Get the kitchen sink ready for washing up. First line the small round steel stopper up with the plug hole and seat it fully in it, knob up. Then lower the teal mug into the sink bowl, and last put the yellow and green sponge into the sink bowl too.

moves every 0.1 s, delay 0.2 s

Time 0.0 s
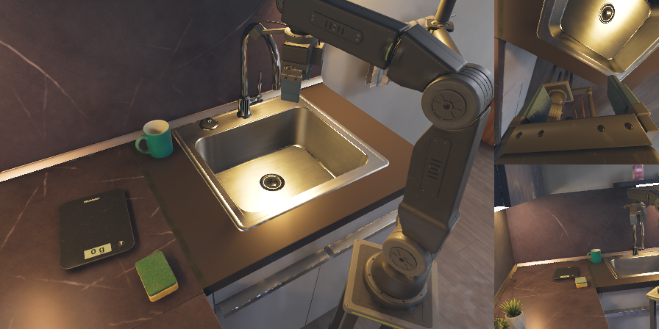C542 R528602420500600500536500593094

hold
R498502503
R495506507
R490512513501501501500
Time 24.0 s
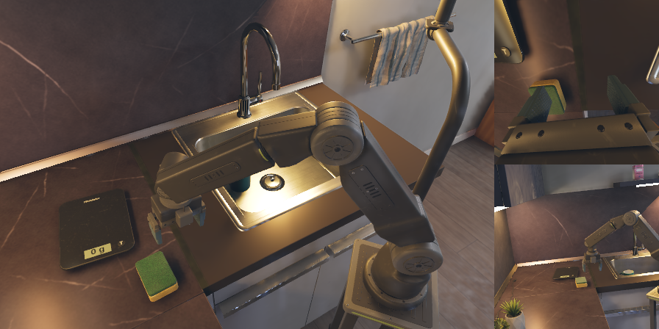C542 R460669376490600502584507554094

R486504469499500498500
R490504479
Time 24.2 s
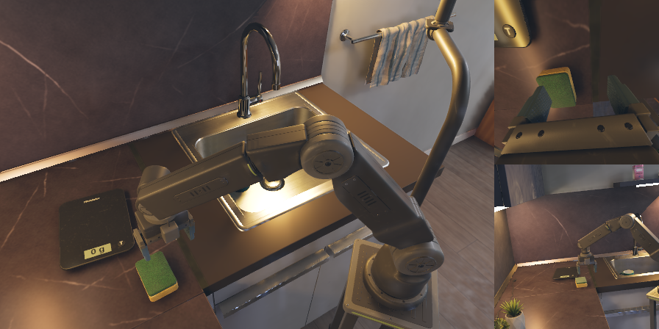C542 R454669364498600501585501553094

R494503487
R497501493
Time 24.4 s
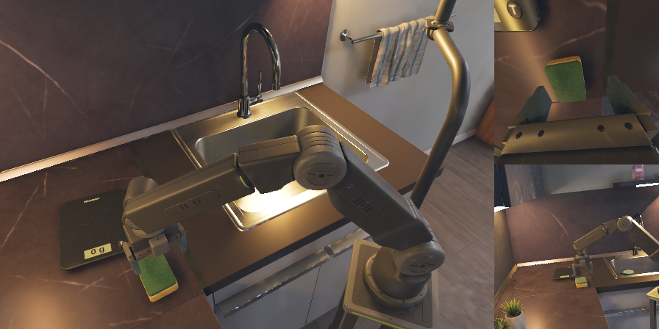C542 R451670357500600500585500552094

R499501497
hold
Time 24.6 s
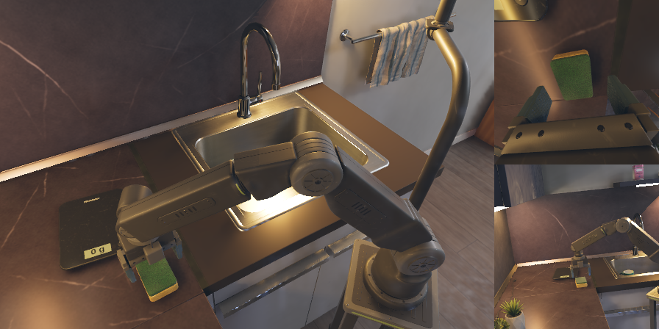C542 R449670354500600500585500553094

hold
R499507500
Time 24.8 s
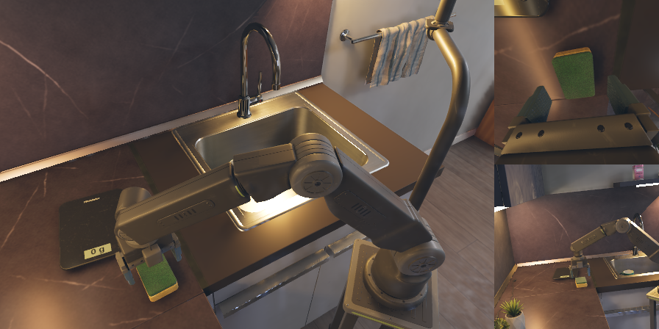C542 R449671353500600500585500553094

R498515499500501500500
R499523499
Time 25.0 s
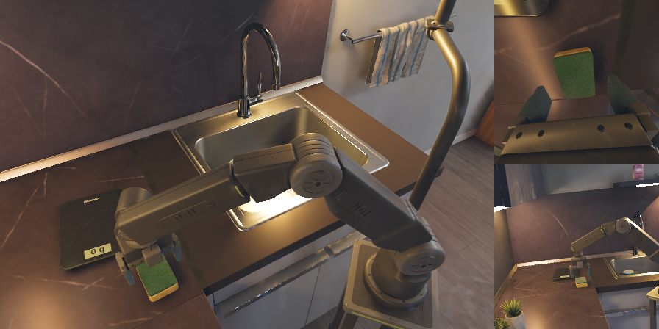C542 R449671353500600500585500553094

R500525500
R500522500
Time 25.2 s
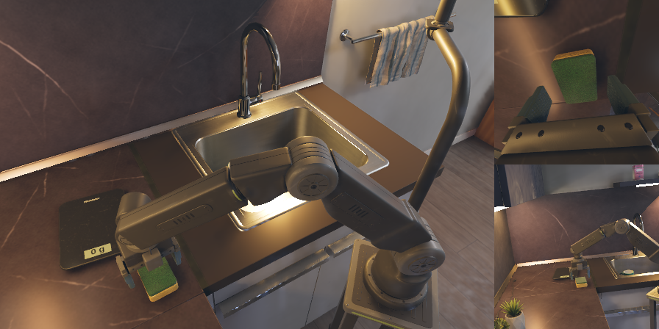C542 R449674353500600500585500552094

R499515500500500500460
R500508500
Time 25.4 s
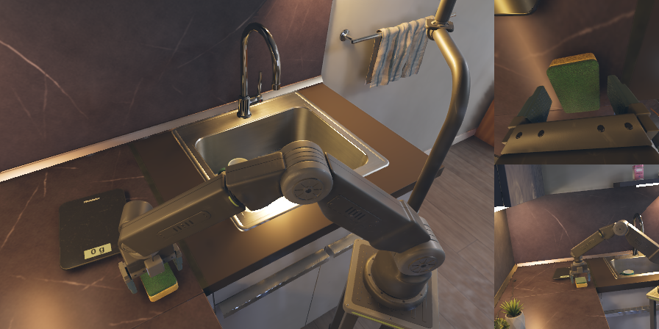C542 R449680353500600500586500552094

R500504500
hold
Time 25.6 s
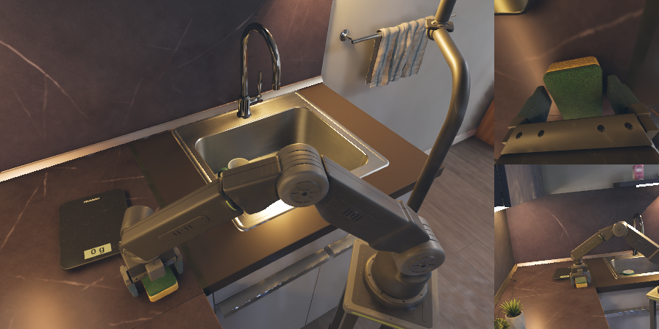C542 R449683353500600500586500552094

hold
hold
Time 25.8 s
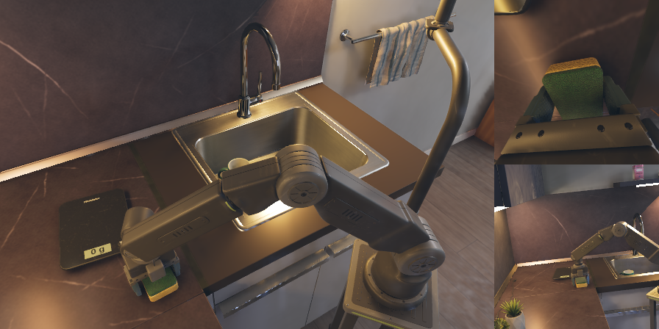C542 R449684353500600500586500552075

hold
R500500500500500500497
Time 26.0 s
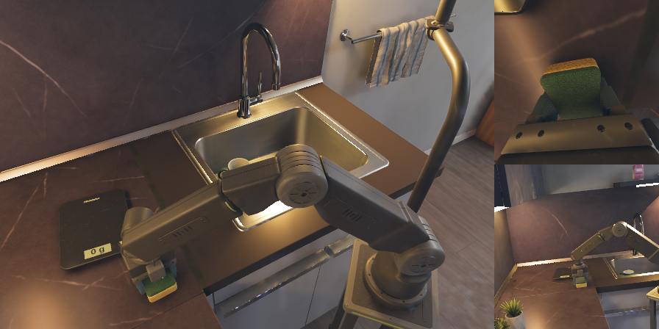C542 R449684353500600500586500552057

hold
hold
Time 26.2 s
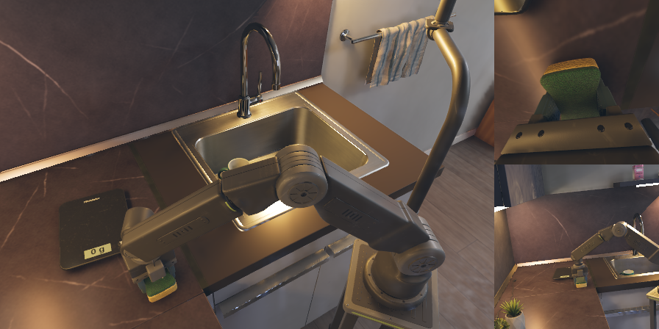C542 R449684353500600500586500552054

R500493500
R501485501
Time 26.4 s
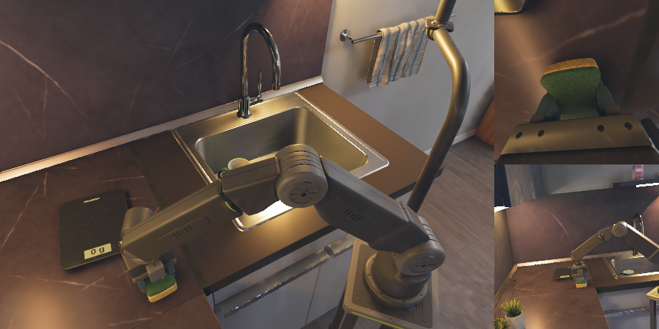C542 R449684353500600500586500552052

R505476508
R512471517500501500500
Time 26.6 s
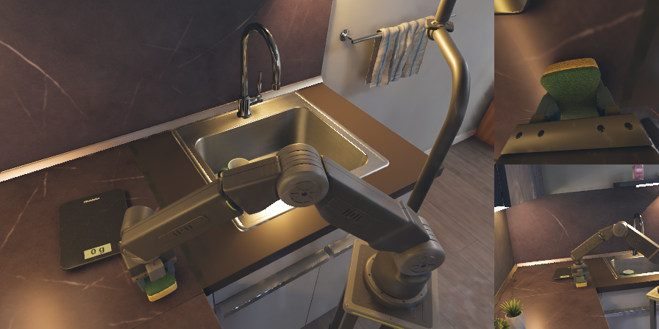C542 R449682353500600500586500552052

R521472528500502500500
R528478536500503500500
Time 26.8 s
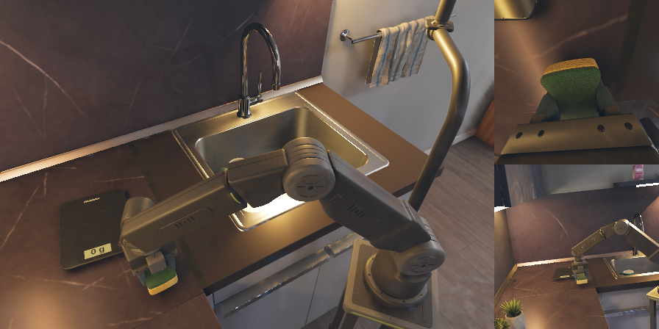C542 R450676355500600500586500552052

R532485541500505500500
R533490543500506500500
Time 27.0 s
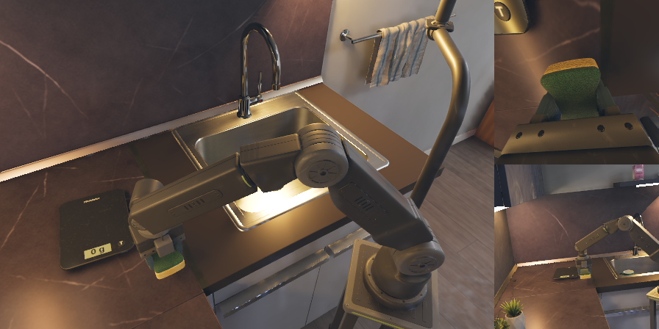C542 R455671361500600500587500550052

R533493544500506499500
R533496544500507499500
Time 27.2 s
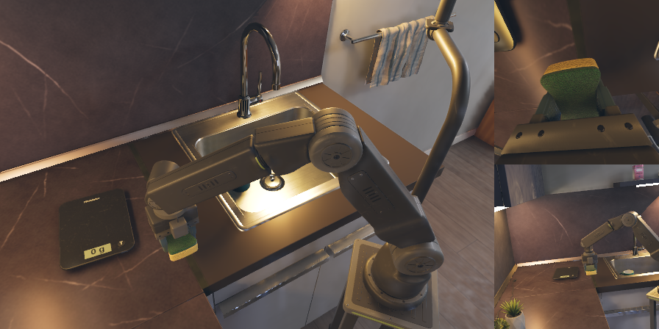C542 R462668370499600500588501547052

R534499544500507500500
R534501544501507500500
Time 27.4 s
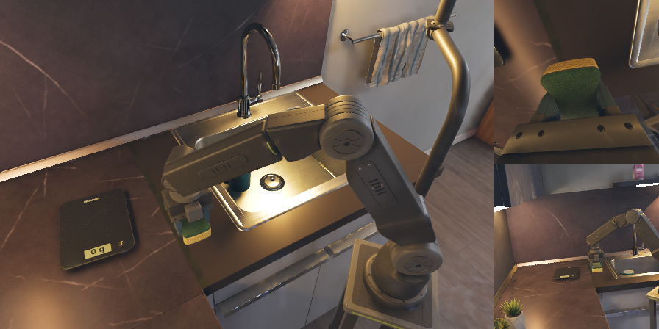C542 R468667377500600500590501544052

R533503544501507500500
R533505544500507499500
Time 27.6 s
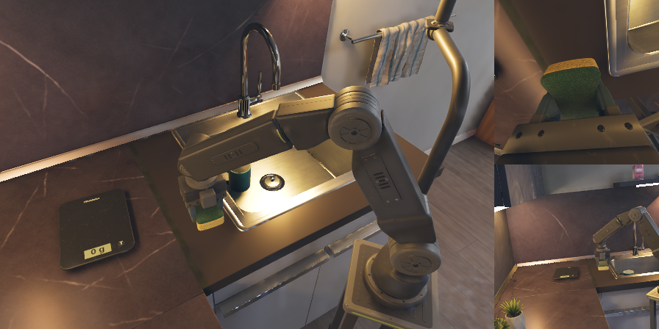C542 R477666389499600499593501538052

R532508544500507499500
R532511544500507500500
